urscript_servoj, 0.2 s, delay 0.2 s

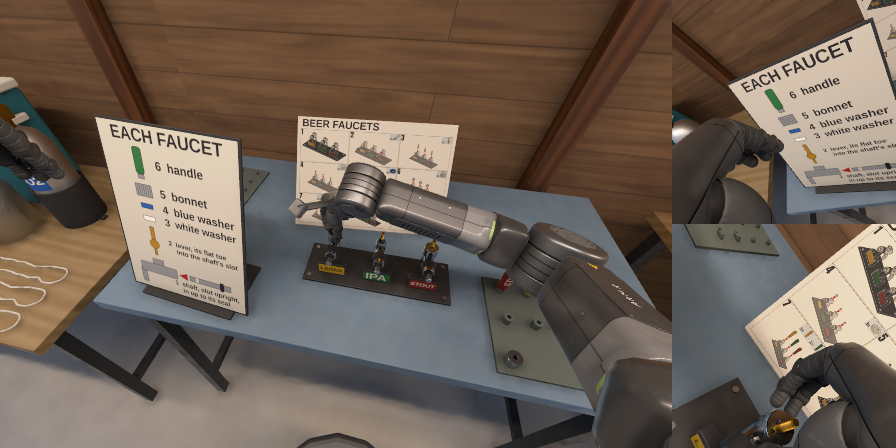R joints 62 30 -68 100 37 -80 55, 524 -81 129, -1 -1 -100, 99 14 -1, 28, tips 15 23 125, 23 67 125, 6 65 125, -9 41 57, -22 39 53. L joints 88 61 -36 127 86 -115 57, 342 271 423, 0 0 -100, -100 0 0, 96, tips 15 12 123, 21 -106 124, 4 -106 125, -13 -107 122, -28 -104 102. Torso joints 385. Base. Head -9 45. Camera 72 -11 619, 69 -12 -71, -16 -99 0
servoj([1.0830, 0.5197, -1.1823, 1.7506, 0.6476, -1.3917, 0.9631]) # right
rq_move(181) # right
set_thumb([0.015, 0.023, 0.125]) # right
set_index([0.023, 0.067, 0.125]) # right
set_middle([0.006, 0.065, 0.125]) # right
set_ring([-0.009, 0.041, 0.057]) # right
set_little([-0.022, 0.039, 0.053]) # right
servoj([1.5390, 1.0636, -0.6321, 2.2224, 1.5071, -2.0092, 0.9974]) # left
rq_move(0) # left
set_thumb([0.015, 0.012, 0.123]) # left
set_index([0.021, -0.106, 0.124]) # left
set_middle([0.004, -0.106, 0.125]) # left
set_ring([-0.013, -0.107, 0.122]) # left
set_little([-0.028, -0.104, 0.102]) # left
set_torso([0.385])
set_base([0.000, 0.000, 0.0000])
set_head([-0.1634, 0.7939])

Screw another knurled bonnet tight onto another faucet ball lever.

servoj([1.1443, 0.6065, -1.1949, 1.5596, 1.2976, -1.0449, -0.1333]) # right
rq_move(178) # right
set_thumb([0.015, 0.024, 0.124]) # right
set_index([0.023, 0.068, 0.125]) # right
set_middle([0.006, 0.068, 0.125]) # right
set_ring([-0.010, 0.041, 0.058]) # right
set_little([-0.021, 0.040, 0.052]) # right
servoj([1.5349, 1.0672, -0.6316, 2.2242, 1.5061, -2.0057, 0.9959]) # left
set_base([0.000, 0.000, -0.0003])
